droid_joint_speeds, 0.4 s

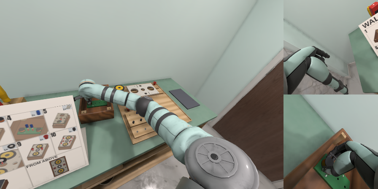R joints 74 36 -49 66 58 -86 83, 710 -182 36, 0 0 -100, 96 -27 0, 19, tips 13 23 105, 18 56 105, 4 55 105. L joints 57 127 -36 114 114 -58 53, 480 453 317, 13 3 -99, -97 -20 -14, 61, tips 13 11 103, 13 -89 104, 5 -37 63. Torso joints 162. Base. Head -43 29. Camera 184 -61 527, 51 -60 -62, -66 -73 16

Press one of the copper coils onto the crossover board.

[0.00, 0.00, 0.00, 0.00, 0.00, 0.00, 0.00, 0.70, -0.003, -0.030, 0.007, 0.002, 0.021, 0.004, -0.001, 0.017, 0.004, 0.00, 0.00, 0.00, 0.00, 0.00, 0.00, 0.00, 0.24, 0.000, 0.000, 0.000, 0.000, 0.000, 0.000, 0.000, 0.000, 0.000, 0.000, 0.000, 0.000, 0.000, 0.00, 0.00]
